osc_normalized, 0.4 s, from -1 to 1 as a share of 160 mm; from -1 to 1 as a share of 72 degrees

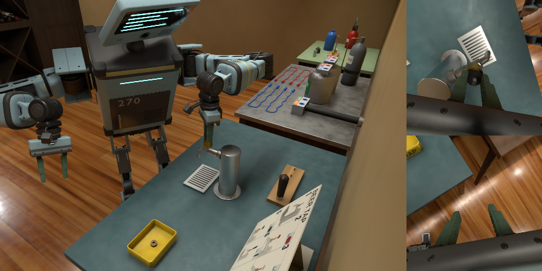R 422 -357 952, 40 -11 -91, 20 -96 21, 50. L 440 170 985, 0 0 -100, -99 14 0, 24. Base. Camera 1204 -208 1533, -76 36 -54, 41 91 2

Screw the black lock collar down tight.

[0.000, 0.000, 0.000, 0.000, 0.000, 0.000, 0.08, -0.002, -0.002, -0.002, -0.001, 0.001, -0.631, 0.78, 0.000, 0.000, 0.000]
